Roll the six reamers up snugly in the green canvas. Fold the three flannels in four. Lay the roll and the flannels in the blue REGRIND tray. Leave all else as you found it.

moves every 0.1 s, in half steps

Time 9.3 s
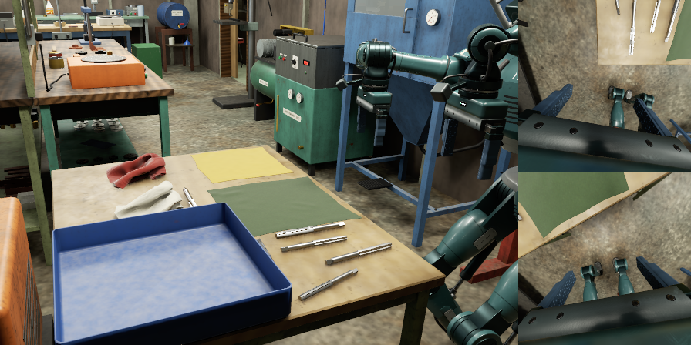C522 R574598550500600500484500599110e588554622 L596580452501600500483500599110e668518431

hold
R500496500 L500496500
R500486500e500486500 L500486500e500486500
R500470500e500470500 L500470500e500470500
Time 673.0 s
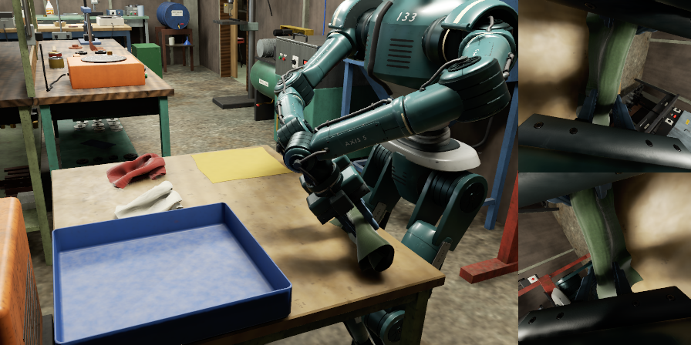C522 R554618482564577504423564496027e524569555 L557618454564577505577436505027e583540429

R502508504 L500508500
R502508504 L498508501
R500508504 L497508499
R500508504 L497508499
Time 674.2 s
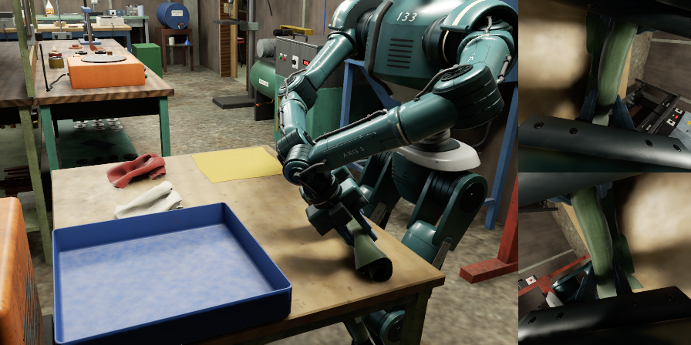C522 R554623483564577504423564496027e526570554 L557623454564577505577436504027e582543430

R500498500500500500500 L500498500500500500500
R501494502500498500500 L498494501498500501500
hold
L498498501
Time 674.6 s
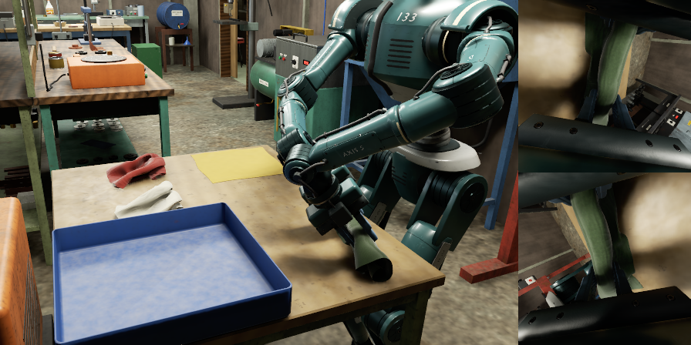C522 R554623483564577504423564496027e526571554 L557623455564577504577436505027e581542430

hold
hold
hold
hold
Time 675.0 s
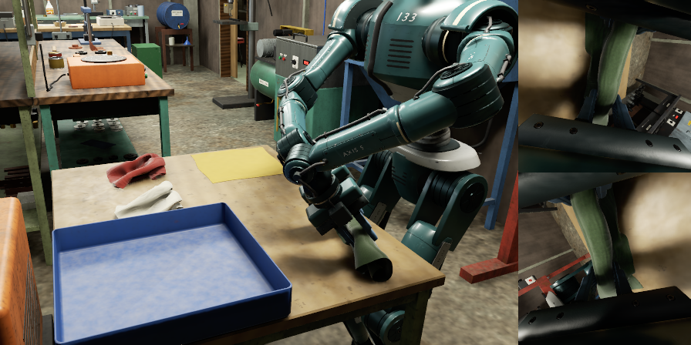C522 R554623483564577504423564496027e526571554 L557623455564577504577436505027e581542430

hold
hold
hold
hold
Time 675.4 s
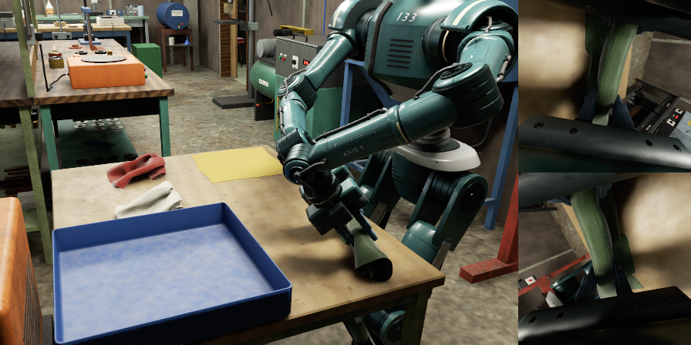C522 R554623483564577504423564496027e526571554 L557623455564577504577436505027e581542430

hold
hold
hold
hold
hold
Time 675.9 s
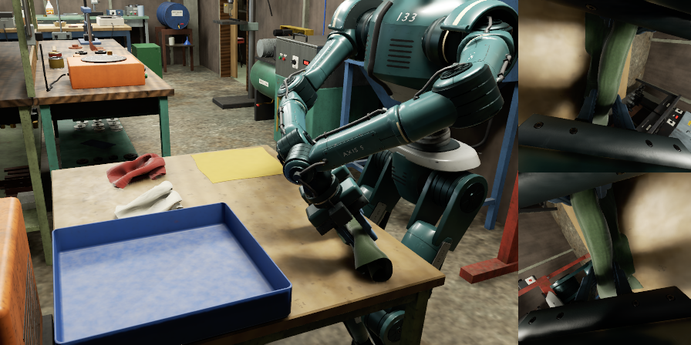C522 R554623483564577504423564496027e526571554 L557623455564577504577436505027e581542430

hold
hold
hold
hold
